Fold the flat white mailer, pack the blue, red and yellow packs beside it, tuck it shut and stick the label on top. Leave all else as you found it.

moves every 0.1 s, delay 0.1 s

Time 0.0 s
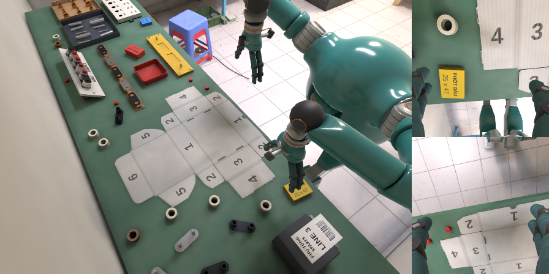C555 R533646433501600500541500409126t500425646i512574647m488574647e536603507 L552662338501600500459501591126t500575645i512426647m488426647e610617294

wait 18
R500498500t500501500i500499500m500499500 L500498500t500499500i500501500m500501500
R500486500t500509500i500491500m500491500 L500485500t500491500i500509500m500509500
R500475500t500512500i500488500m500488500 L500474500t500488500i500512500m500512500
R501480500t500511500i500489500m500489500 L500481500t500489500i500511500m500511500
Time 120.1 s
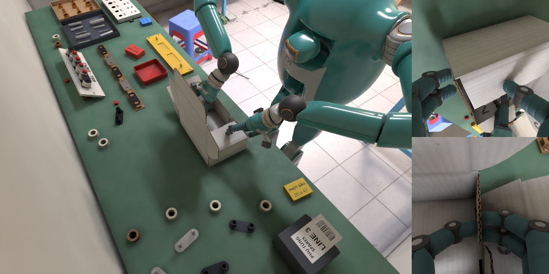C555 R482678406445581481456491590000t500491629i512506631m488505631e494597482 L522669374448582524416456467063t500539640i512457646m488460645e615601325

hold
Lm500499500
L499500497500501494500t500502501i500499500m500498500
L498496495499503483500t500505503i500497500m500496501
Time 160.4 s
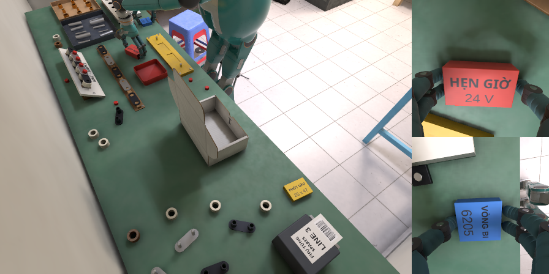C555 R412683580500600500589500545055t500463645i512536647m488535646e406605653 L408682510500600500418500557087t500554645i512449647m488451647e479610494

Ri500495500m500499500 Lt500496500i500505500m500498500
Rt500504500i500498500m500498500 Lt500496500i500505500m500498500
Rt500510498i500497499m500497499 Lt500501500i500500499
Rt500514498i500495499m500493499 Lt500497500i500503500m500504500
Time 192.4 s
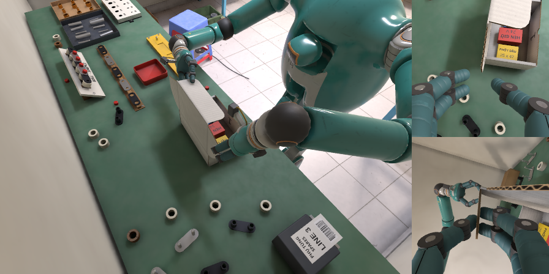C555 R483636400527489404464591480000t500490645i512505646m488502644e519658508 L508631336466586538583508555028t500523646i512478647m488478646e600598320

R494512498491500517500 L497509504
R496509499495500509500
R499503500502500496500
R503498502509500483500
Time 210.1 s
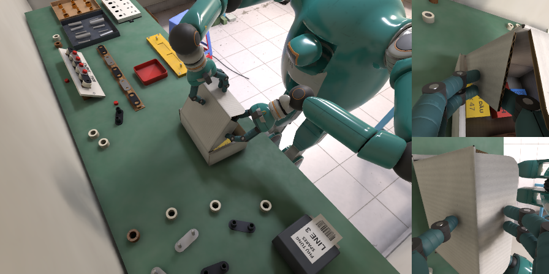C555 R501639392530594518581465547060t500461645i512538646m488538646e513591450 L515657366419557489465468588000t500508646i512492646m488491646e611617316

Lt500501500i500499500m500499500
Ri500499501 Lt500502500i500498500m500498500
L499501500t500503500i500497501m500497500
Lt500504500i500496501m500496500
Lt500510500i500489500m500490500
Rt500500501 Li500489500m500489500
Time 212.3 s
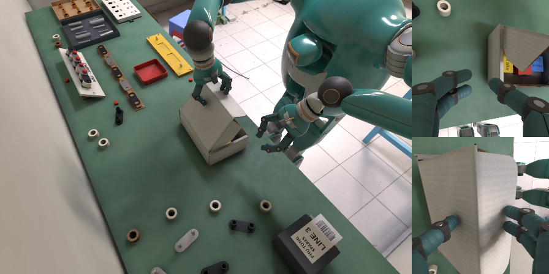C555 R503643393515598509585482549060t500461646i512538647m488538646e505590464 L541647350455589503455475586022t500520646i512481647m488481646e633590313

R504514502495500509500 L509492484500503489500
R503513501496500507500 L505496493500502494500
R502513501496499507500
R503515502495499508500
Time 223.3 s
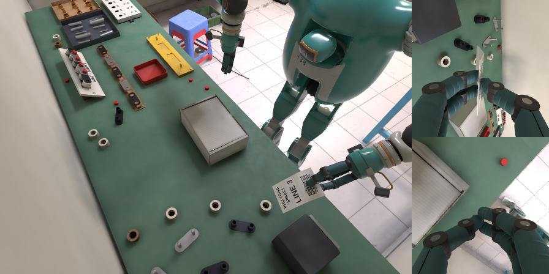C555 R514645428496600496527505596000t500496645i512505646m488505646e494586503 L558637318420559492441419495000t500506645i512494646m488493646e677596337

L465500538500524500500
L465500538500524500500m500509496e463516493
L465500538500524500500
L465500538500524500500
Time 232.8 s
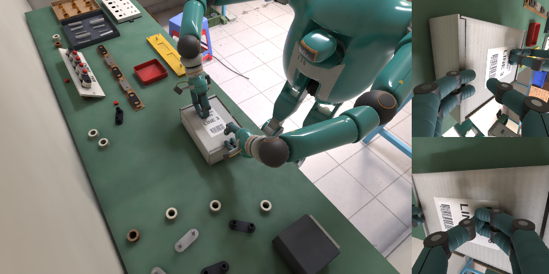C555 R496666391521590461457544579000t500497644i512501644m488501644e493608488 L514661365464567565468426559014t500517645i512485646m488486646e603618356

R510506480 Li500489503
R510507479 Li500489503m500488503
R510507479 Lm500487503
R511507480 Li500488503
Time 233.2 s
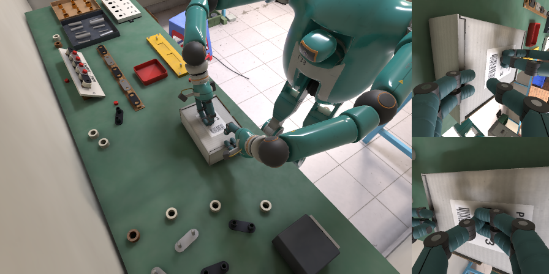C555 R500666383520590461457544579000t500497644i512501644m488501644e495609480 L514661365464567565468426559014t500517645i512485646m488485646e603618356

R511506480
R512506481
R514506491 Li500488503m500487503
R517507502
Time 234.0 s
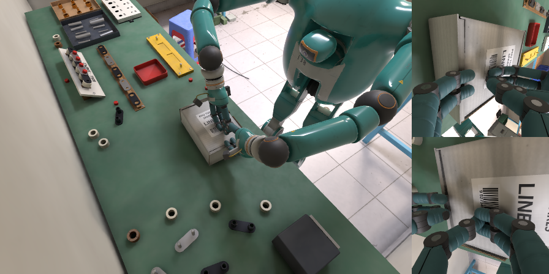C555 R511666381520590461456544579000t500497644i512501644m488501644e495609479 L514661365464567565468425558015t500517645i512485647m488485646e603618356

R490506520
R488506521 Lm500486503
R488506520
R488506520
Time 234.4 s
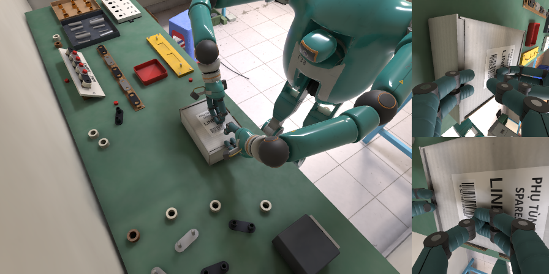C555 R507666389521590461457544578000t500497645i512500644m488501644e494609487 L514661365464567565468425558015t500517645i512484647m488484646e603617356

R488506521
R487506521
R487506520
R488506519
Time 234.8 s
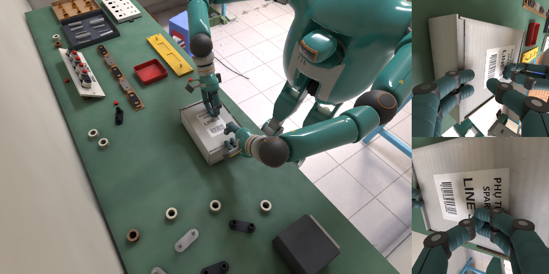C555 R503666397521590461457545578000t500497645i512500644m488501644e493608495 L514661365464567565468425558015t500517645i512484647m488484646e603617356

R492507513 Li500487503
hold
hold
R498500503i500494497 L500502498t500505500i500483502m500481503
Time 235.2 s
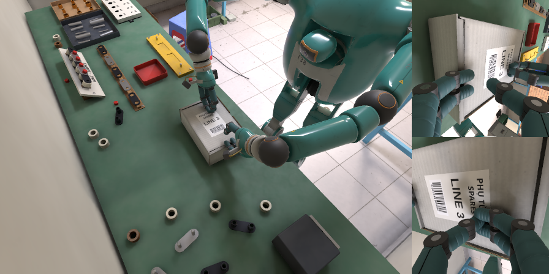C555 R501666400521589460457545578000t500496645i512500644m488501644e493607498 L514661365464567565468425558015t500517645i512484647m488484646e603617356

R497492504t500504496i500503500m500502500 L501494497499500499500t500513500i500473501m500471501
R496478507501500501500t500484501i500519503m500519503 L503481495498500499500t500517500i500467499m500465499
R496467512501500502500t500473501i500528502m500525502 L508470493496499499500t500513500i500471498m500469498
R497467521503500505500i500524502 L515466493489499498500i500490498m500486498
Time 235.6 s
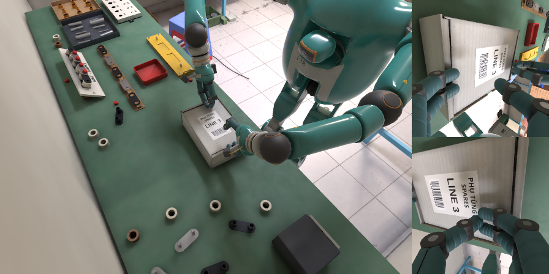C555 R499658403519590462456543579013t500485645i512515646m488514646e492603501 L516653363465569563467428561061t500532645i512455647m488453647e607613352

R496472530505501508500t500481500i500518500m500519500 L521472494482499496500i500509500m500509500
R495477538506501510500m500511500 L525479494477498494500i500515500m500517500
R494481542507501511500t500495500 L527484494474498493500m500516500e524461486
R494482541507501511500 L528486494474498493500i500507500
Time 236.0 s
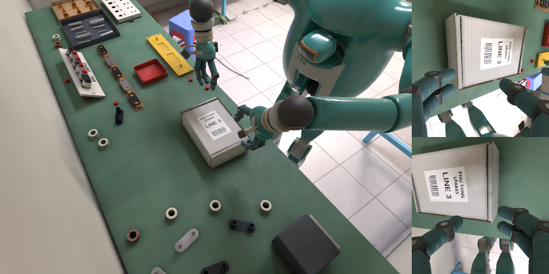C555 R497646419505595469452529582048t500467645i512532646m488532646e494593513 L526643360470589535460455580054t500534645i512464646m488463646e618598344

R495484537507501510500 L526488494476498493500
R497489527505501507500 L518493496482498494500
R498494517503500504500 L511496498489499496500
R498499508 L505500498495500498500
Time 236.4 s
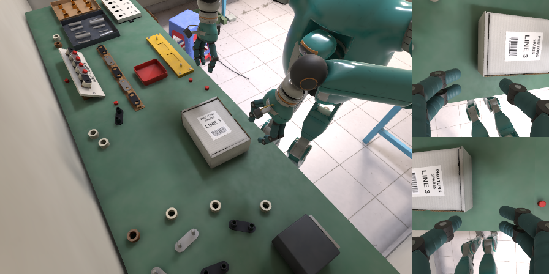C555 R495641432494597475450518585049t500466645i512533646m488533646e497587521 L535639357476597508455482587050t500534645i512467647m488467646e623587343

R499500501501500500500 L501500499
R500501499
hold
hold
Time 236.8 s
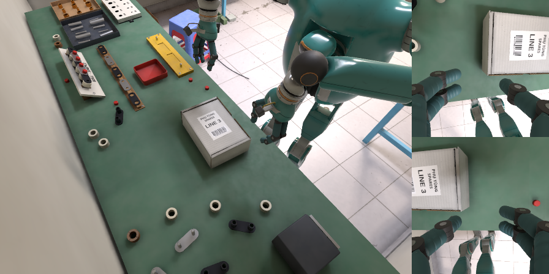C555 R495640432493597476450517585049t500466645i512533646m488533646e497587521 L535639357477597507455483588050t500534645i512467647m488467646e623587343

hold
L500502501
R500502500 L500503501
hold
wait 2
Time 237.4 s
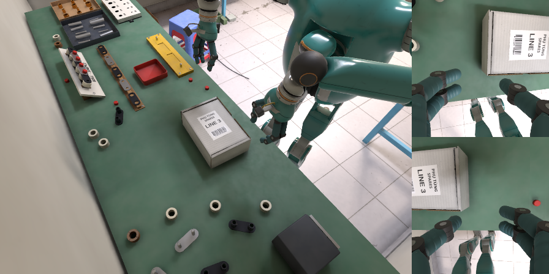C555 R495641432493597476450517585049t500466645i512533646m488533646e497587521 L535639357477597507455483588050t500534645i512467647m488467646e623587343

hold
hold
hold
hold
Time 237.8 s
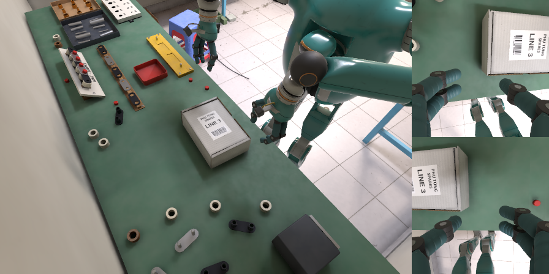C555 R495641432493597476450517585049t500466645i512533646m488533646e497587521 L535639357477597507455483588050t500534645i512467647m488467646e623587343

hold
hold
hold
hold
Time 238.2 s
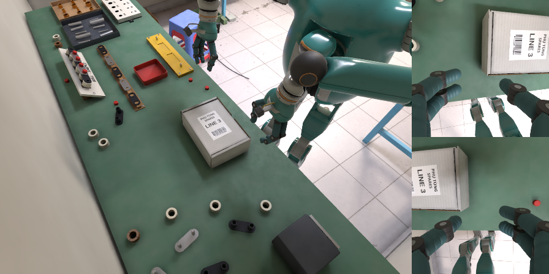C555 R495641432493597476450517585049t500466645i512533646m488533646e497587521 L535639357477597507455483588050t500534645i512467647m488467646e623587343

done
